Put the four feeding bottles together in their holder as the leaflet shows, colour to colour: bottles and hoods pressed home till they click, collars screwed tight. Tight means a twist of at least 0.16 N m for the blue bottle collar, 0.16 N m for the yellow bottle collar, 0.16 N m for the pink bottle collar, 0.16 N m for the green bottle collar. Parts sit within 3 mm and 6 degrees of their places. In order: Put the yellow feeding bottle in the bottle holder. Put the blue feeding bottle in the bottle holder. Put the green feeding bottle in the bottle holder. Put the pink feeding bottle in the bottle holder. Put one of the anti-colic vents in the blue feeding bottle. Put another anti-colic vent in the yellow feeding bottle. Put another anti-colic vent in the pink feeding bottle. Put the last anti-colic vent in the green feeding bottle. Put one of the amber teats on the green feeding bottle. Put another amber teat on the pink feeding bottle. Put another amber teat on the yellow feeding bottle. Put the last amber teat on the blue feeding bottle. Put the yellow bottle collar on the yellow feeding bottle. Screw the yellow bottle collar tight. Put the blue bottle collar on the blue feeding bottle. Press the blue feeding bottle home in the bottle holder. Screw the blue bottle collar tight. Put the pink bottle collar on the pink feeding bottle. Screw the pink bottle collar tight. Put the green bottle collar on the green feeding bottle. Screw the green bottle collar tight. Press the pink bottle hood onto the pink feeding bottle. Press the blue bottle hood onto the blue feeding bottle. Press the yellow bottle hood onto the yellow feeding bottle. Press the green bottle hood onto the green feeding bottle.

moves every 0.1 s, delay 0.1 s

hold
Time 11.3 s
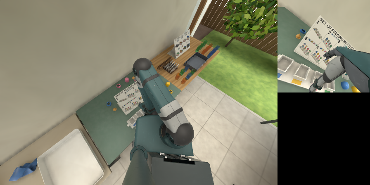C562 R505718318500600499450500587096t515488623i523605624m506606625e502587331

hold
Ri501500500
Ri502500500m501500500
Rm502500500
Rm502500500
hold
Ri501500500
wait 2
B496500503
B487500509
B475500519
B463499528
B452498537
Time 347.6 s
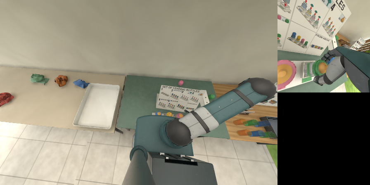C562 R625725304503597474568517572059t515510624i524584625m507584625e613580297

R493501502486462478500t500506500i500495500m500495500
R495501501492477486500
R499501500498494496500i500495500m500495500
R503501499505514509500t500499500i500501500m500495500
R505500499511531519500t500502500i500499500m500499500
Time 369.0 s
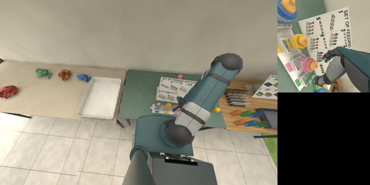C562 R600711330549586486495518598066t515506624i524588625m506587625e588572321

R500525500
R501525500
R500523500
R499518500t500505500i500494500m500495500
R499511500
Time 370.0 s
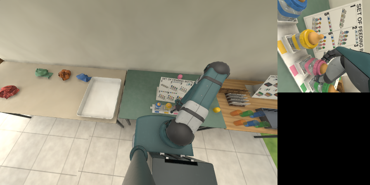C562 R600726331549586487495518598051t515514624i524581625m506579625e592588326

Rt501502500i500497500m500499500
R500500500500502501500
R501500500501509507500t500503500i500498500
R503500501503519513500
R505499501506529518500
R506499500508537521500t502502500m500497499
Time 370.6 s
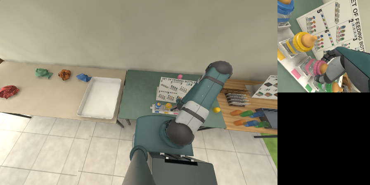C562 R600726331534592481512515598051t514514624i524580625m507580626e592586325

R506499499510540520500
R505499498511539518500
R504500498511532513500
R503500497510523508500
R502500498506513503500
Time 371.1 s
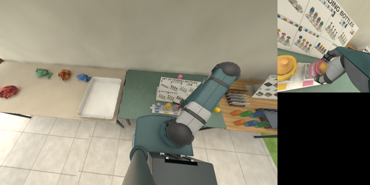C562 R601726331493599491566511575052t514513625i524580625m507580625e596583321

hold
hold
R501500499500502501500t502505500
R501501499501504502500t502509499i499497500m499495499
R501501498503508503500t503512499i499495500m499493499
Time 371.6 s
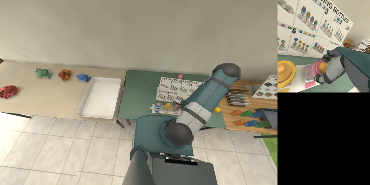C562 R601726331490599496572510569051t515513625i524580625m507580625e597584320

R501501498505512504500
R502502497507515505500t503513498i499495499m500492499
R502502496508516505500t505513499
R502502496507514504500
R502502497505510503500t507512499
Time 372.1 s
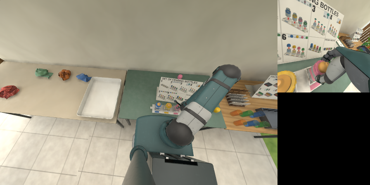C562 R601726331483598510585510552049t512515624i524579625m507580625e599586320

R501501497503506502500
R501501498
hold
Rt508512499
hold
R501501499498497499500
R501501499496494498500t506509499i499496500m499494499
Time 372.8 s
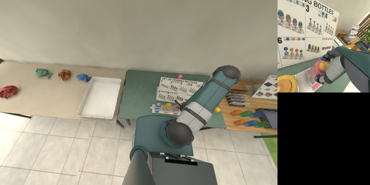C562 R601726331482597514588510547050t513515624i524579625m507580625e599587319

R501500499t501503500i500499500m500498500
R501500499499499500500t498499500i500501500m500501500
R501499499t498497500i500503500m500503500
Rt499495500i500505500m500505500
Rt500494500i500506500m500506500
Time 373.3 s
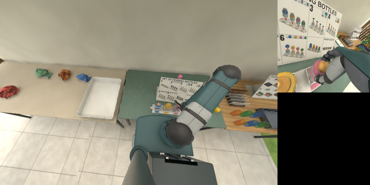C562 R601726330483598510585510551053t514513624i524581625m507582625e599586319

Rt501496500i500503500m500503500
hold
Rt501500500
R500498500
R502488498500501500500
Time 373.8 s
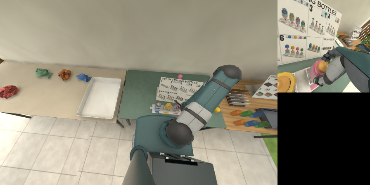C562 R601726330483598510585510551063t514508624i524585625m507586625e599586319

R505476495500502500500
R509463492500504500500
R511455490500505500500
R510461490500504500500
R507472492499503500500
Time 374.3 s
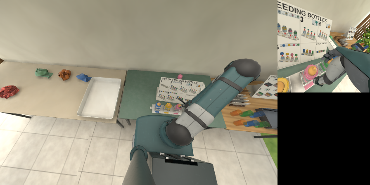C562 R605709327483598511588510546063t514508624i524585625m507586625e597570312

R504485496
hold
R500500500500500500500
hold
R500500500
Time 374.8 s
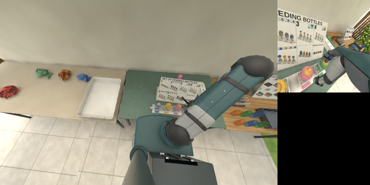C562 R606704325484598511589510544063t514508624i524585625m507586625e595562307

B501500500
B508500500
B522500500
B537500500
B549500500
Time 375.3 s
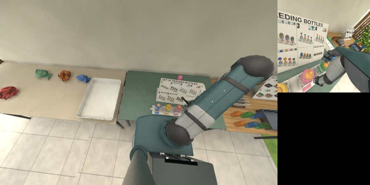C562 R607703326484598512589510544063t514508624i524585625m507586625e595562309

B556500500
B557500500
B553500500
B544500501
B531500501
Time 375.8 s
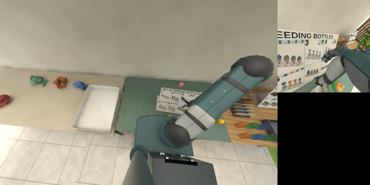C562 R606704325484598511589510544063t514508624i524585625m507586625e594562304

B515500500
hold
hold
hold
hold
